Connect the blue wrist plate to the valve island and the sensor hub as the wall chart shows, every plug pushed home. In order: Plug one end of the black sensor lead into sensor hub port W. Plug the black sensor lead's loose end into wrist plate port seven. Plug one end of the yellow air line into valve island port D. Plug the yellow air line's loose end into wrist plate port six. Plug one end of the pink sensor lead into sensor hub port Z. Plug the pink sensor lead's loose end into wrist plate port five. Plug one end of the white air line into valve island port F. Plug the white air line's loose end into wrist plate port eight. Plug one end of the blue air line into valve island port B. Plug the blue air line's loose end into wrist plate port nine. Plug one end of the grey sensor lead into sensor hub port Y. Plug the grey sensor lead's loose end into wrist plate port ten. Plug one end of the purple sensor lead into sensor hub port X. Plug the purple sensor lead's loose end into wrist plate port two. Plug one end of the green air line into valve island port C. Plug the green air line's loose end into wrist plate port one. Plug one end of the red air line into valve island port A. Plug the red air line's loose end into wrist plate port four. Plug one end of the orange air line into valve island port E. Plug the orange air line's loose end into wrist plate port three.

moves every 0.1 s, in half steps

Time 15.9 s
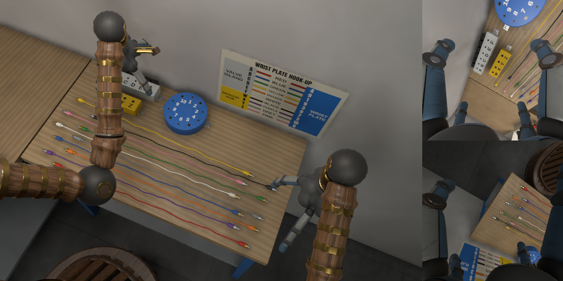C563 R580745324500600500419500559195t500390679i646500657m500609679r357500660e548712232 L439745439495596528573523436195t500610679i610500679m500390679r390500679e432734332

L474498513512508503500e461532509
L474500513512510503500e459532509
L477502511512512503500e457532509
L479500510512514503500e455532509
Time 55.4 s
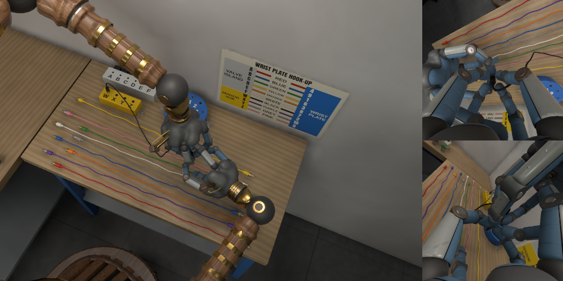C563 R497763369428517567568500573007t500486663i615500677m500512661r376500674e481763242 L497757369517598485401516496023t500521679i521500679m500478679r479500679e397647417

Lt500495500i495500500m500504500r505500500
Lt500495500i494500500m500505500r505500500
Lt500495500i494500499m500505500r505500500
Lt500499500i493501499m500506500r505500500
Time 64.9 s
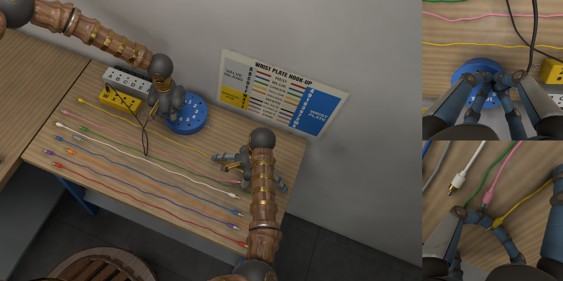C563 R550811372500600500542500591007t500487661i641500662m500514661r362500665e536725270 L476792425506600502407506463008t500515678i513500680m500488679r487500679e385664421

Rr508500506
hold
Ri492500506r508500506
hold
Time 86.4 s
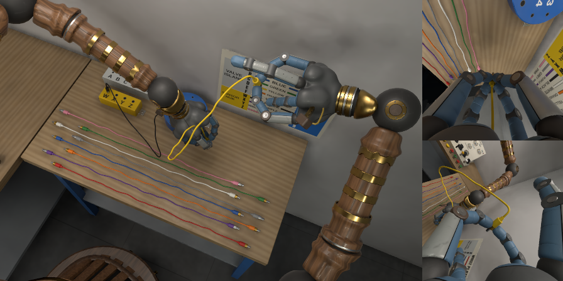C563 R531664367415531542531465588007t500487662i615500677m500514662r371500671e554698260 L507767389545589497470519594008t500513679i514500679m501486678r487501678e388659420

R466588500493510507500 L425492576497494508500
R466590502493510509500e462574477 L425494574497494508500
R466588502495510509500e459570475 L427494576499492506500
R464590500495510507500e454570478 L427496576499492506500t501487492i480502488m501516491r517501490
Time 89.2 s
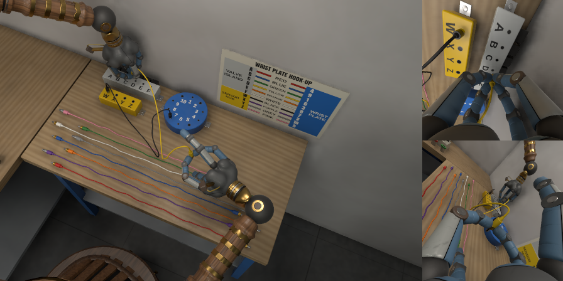C563 R496763370428518567568500573007t500487662i615500677m500514662r371500671e479763243 L438786466518598502435511575008t500513679i514500679m500486678r486501678e345662424

R505500495 L503496494
hold
hold
hold
hold
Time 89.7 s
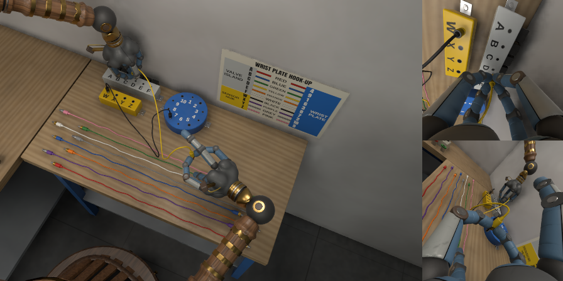C563 R496763370428518567568500573007t500487662i615500677m500514662r371500671e480763243 L438786466518598502435511575008t500513679i514500679m500486678r486501678e345662424

L500508496502500504500
L500518496503500506500
L502518496
L502512498
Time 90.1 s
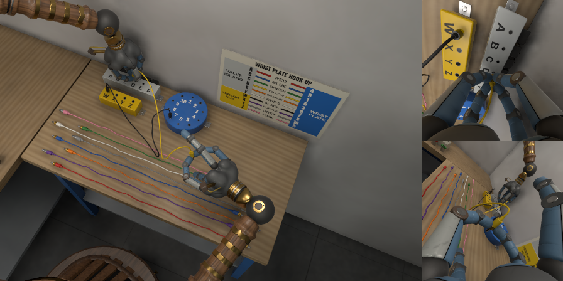C563 R496763370428518567568500573007t500487662i615500677m500514662r371500671e480763243 L438789466515599503435508575008t500513679i514500679m500486678r486501678e348663424

L502508496
L502506498
L502504500i483500490m500517490r516499491
L502504500t500487492i480500488m500519489r518499489
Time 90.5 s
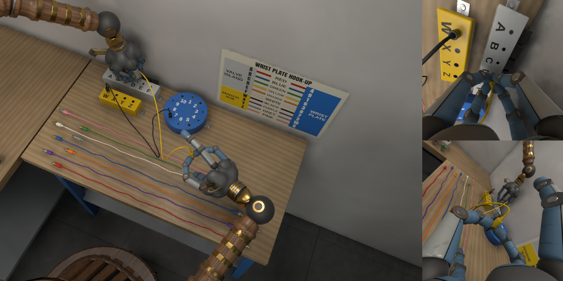C563 R496763370428518567568500573007t500487662i615500677m500514662r371500671e480763243 L439791466515599503435508575008t500513679i514500679m500486678r486501678e348665424

L502504500t500486492i478500487m500521488r520499488
L502504500t500485491i477501486m500522487r521499487
L500504500
hold
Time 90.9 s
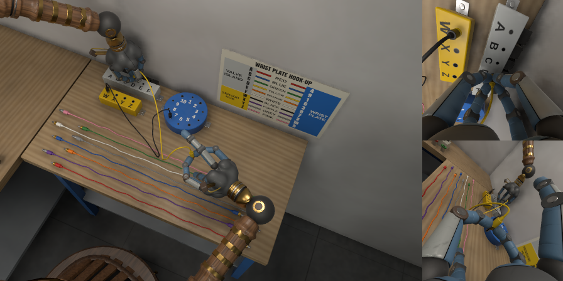C563 R496763370428518567568500573007t500487662i615500677m500514662r371500671e480763243 L439791466515599503435508575008t500513678i513499679m500486678r486500678e349665424

hold
L502506500
L502510500
L502516500e516514500
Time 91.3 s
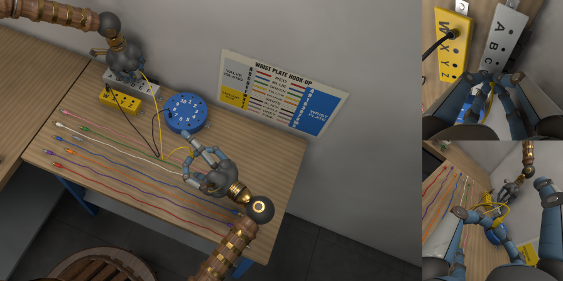C563 R496763370428518567568500573007t500487662i615500677m500514662r371500671e480763243 L439791466515599503435508575008t500513678i513499679m499486678r486500678e349666424

L500520500
L500520498
L502516498
L500510498
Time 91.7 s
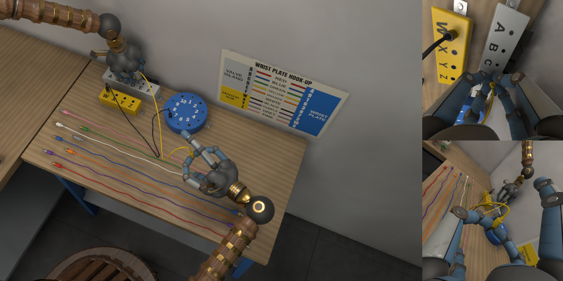C563 R496763370428518567568500573007t500487662i615500677m500514662r371500671e480763243 L439793466515599503435508575007t500513678i513499678m499486678r486500678e350666424

L500506498
hold
hold
hold
L502502496t500488492i481501488m501519488r519500488
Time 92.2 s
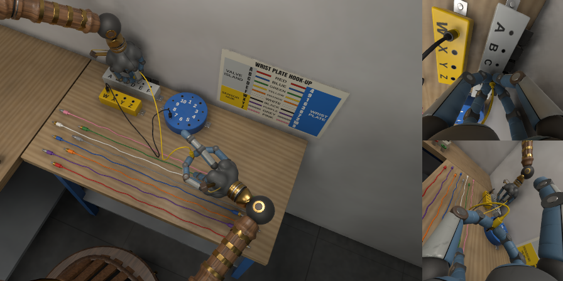C563 R496763370428518567568500573007t500487662i615500677m500514662r371500671e480763243 L439793466515599503435508575008t500513678i513499678m499486678r486500678e350666424

L502498496t500496496i491501494m501509494r508500494
Lt500505500i504501499m501497499r497499499
L500498498t500508501i508501501m501493501r493499501
Lt500508501i509500501m501492501r492499501
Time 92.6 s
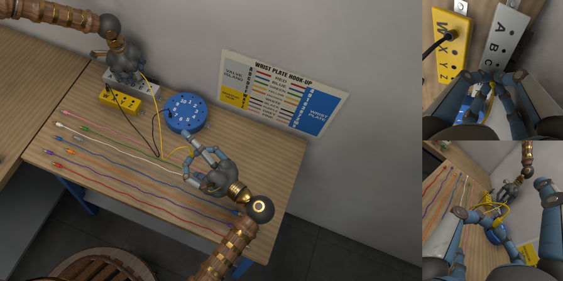C563 R496763370428518567568500573007t500487662i615500677m500514662r371500671e480763243 L439793466515599503435508575012t500516678i515500677m500484678r485501677e349666424

L502494498i506500501r492499502
L502482500t500501500m500498500r492500502
L500468500i500500501r492500502
L496452498i499500500e500470504
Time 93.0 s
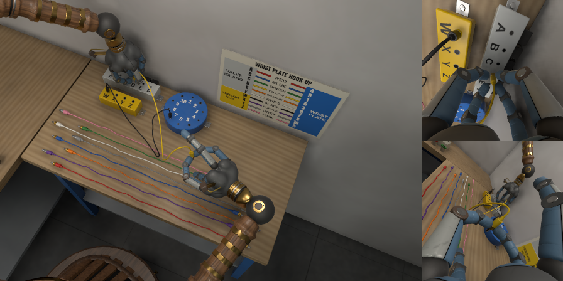C563 R496763370428518567568500573007t500487662i615500677m500514662r371500671e480763243 L438790466516599503435508575025t500522679i523500679m500478679r479498678e348664424

L497438494498496502500t500503500i503500500m500497500r490502501e494458501
Re506492501 L498422480496490502500t500509500i509500499m500491500r485502500e490450501
Re506498501 L502412466494484501500t500509500i509500500r484502500e490440501
L505410456494482501500r490501500e490436497
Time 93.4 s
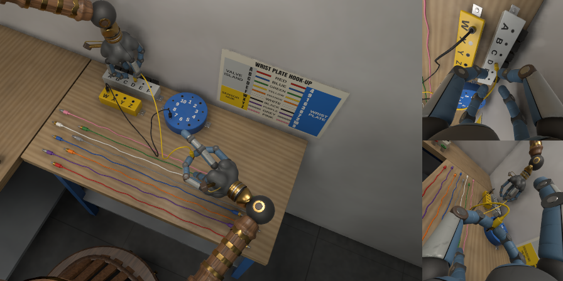C563 R496763370428518567568500573007t500487662i615500677m500514662r371500671e479763243 L438775462515599502430509571039t500530679i529500678m500471678r465500679e344651424

Re510500497 L510410451492480501500r501500500e495438495
L517414444492478503500r506499500
L522422436492478503500i501500500m500499500
L529440425492476503500e519454494
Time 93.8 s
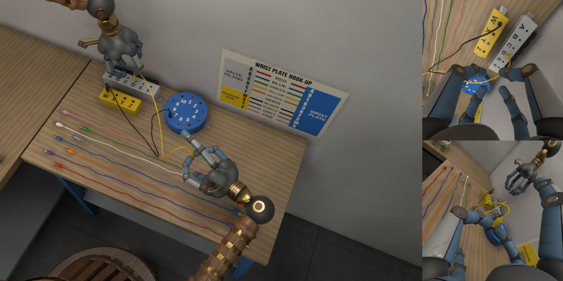C563 R496763370428518567568500573007t500487662i615500677m500514662r371500671e480763243 L441757450514599500419511557043t500532679i531500679m500469679r467500679e343637423

L538450420490476503500e531460496
L544464415490478501500r501500500e536474498
L547476413492478501500e542480499
L549482411492478501500e553484498
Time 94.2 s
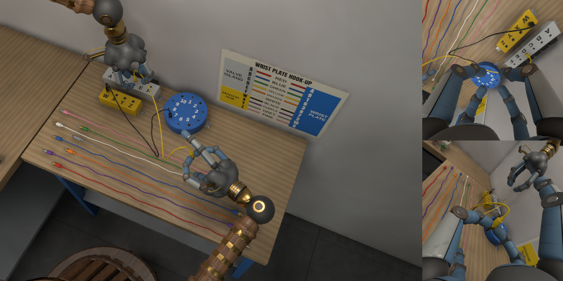C563 R497763370428518567568500573007t500487662i615500677m500514662r371500671e480763243 L450749432513599496410513541044t500532679i532500679m500468679r468500679e350628422

L551484413492478501500
L551488413492480501500
L548488415492480501500e555492496
L549488413494478501500e561488493
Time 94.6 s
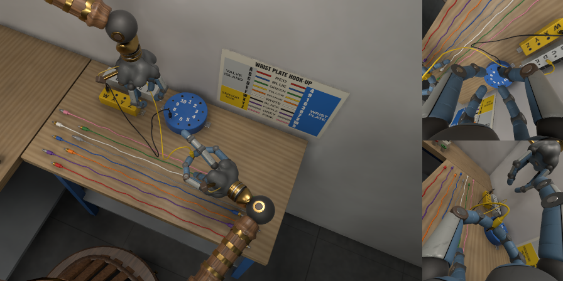C563 R497763370428518567568500573007t500487662i615500677m500514662r371500671e480763243 L461746413513599493404514524044t500532679i532500679m500468679r468500679e362624421

L549486413494478501500e563492491
L549488413492480501500e561498491
L550490417492482501500e564500489
L554494420494484501500e568504488
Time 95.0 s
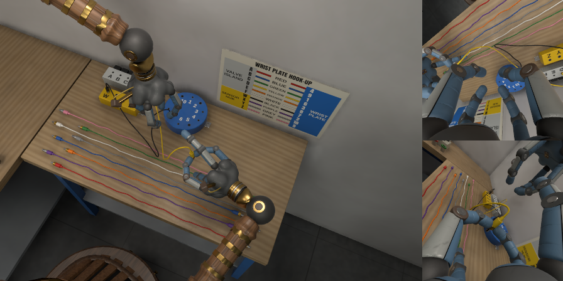C563 R497763370428518567568500573007t500487662i615500677m500514662r371500671e480763243 L473744394512599490401513507044t500532679i532500679m500468679r468500679e376621418

L558496420496484502500e572508486
L563500425496488500500e577514483
L565504431496492500500e573518482
L557508444e564522483
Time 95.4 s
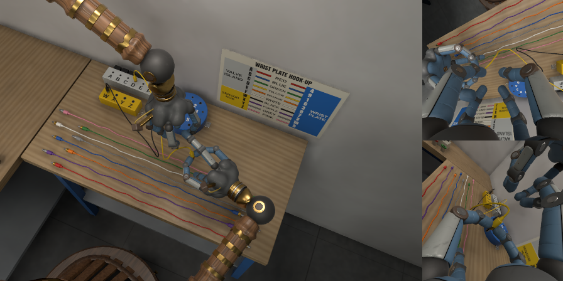C563 R497763370428518567568500573007t500487662i615500677m500514662r371500671e480763243 L487744377512599488401512497044t500532679i532500679m500468679r468500679e392623414

L545508457500498500500e552522486
L530506471500498498500e538516488
L518502482e523510493
L507498493e510508497
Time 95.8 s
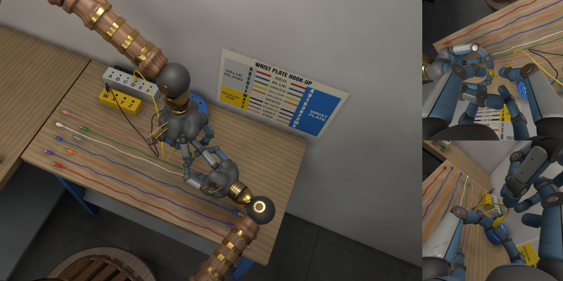C563 R497763370428517567568500573007t500487662i615500677m500514662r371500671e480763243 L496746370512599488401512496044t500532679i532500679m500468679r468500679e401625411

L500498498
Rm501487490
hold
hold
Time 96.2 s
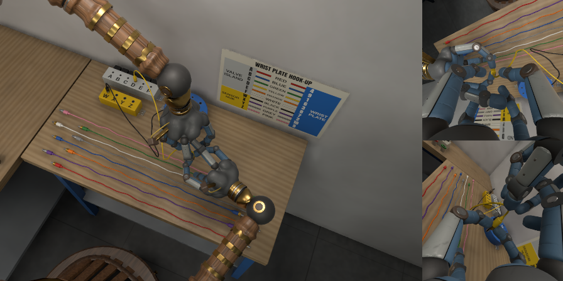C563 R497763370428518567568500573007t500487662i615500677m501514662r371500671e480763243 L496746370513598488401513496044t500532679i532500679m500468679r468500679e402626411

hold
L494498499
L494500501
hold
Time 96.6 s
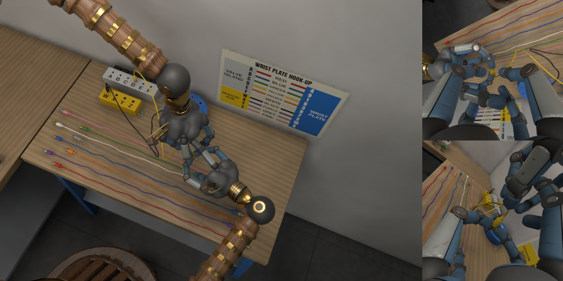C563 R497763370428517567568500573007t500487662i615500677m501514662r371500671e480763243 L496746370513598488401513496044t500532679i532500679m500468679r468500679e401626411

L496498500
hold
hold
L500522496500500498500
L505542495500500496500t500498500i497500500m500502500r502500500
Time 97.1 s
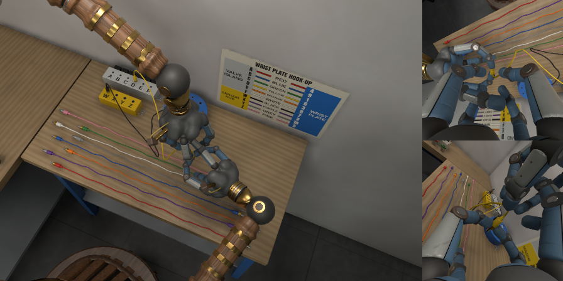C563 R497763370428517567568500573007t500487662i615500677m501514662r371500671e480763243 L496746370513598488401513496044t500532679i532500679m500468679r468500679e402627412

L505544495501500494500t500495500i495500500m500504500r505500500e514524500
L503534494i495500500m500504500e514516498
L501522494502498496500t500495500i495500500m500505500r505500500e510516499
L498514496t500496500i496500500m500505500r504500500e508514499
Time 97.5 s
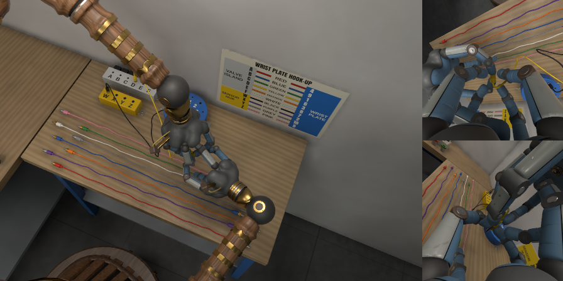C563 R497763370428517567568500573007t500487662i615500677m501514662r371500671e480763243 L497756369516598489401516496034t500526679i527500679m500472679r473500679e404631411

L496506498t500498499i497500499m500503499r503500499
Lt500494497i490500495m500509495r510500495
Lt500499500i497500499m500502499r502500499
Lt500496499i493500497m500506498r506500498
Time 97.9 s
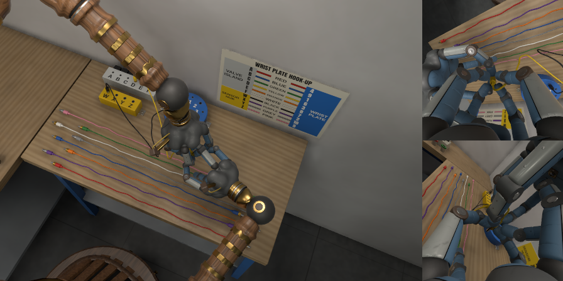C563 R497763370428517567568500573007t500487662i615500677m501514662r371500671e480763243 L497757369517598490401516495023t500521677i520500677m500479676r480500676e405631411

Lt500499502i500500502m500499503r499500503
Lt500498501i499500502m500500502r500500502
Lt500498501m500501502r501500502
Lt500496500i497500501m500503501r504500500
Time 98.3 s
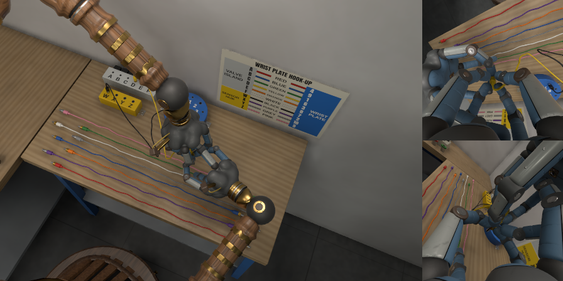C563 R497763370428517567568500573007t500487662i615500677m501514662r371500671e480763243 L497757369517598490401517495020t500519679i519500678m500480678r480500679e405631411

Lt500495500i496500500m500504500r505500500
Lt500495500i496500500m500505500r505500500
Lt500495500i495501500m500505500r505500500
Lt500501500i495501500m500505500r501500500
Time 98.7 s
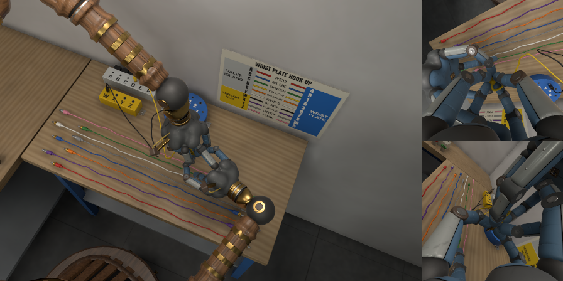C563 R497763370428517567568500573007t500487662i615500677m500514662r371500671e480763243 L497757369517598490401517495012t500515679i516499679m500483680r485500680e404631411

Li499501499
Lt500492496i490500494m500510494r511500494
Lt500485493i482500489m500518489r519500489
Lt500482491i477500486m500523485r524500486
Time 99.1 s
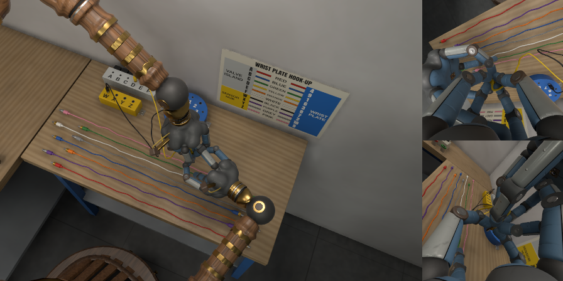C563 R497763370428517567568500573007t500487662i615500677m500514662r371500671e480763243 L497757369517598489401517495008t500514679i514500679m501486679r486500679e404631411

hold
Lr523501486
hold
Lt500484490
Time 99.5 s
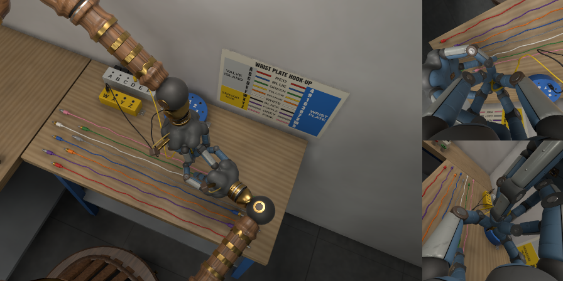C563 R497763370428517567568500573007t500487662i615500677m500514662r371500671e480763243 L497757369517598489401517495008t500513679i514499679m501486679r487499679e404631411

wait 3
Rt500506496m500490493
Rt500502499m500496498
Rt500499500m500501500
Rt500499500
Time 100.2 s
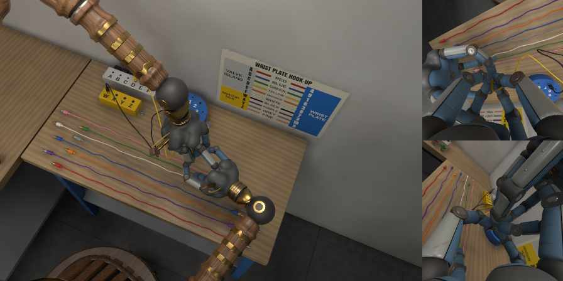C563 R497763370428517567568500573009t500486662i615500677m500515663r371500671e480763243 L497757369517598490401516495007t500513679i514499678m501486679r487499679e404631411

Rt500498499m500501499
Rt500498499m500502499
Rt500494500i507500497m501506500r496500497
Rt500493500i518500490m501507500r492500494
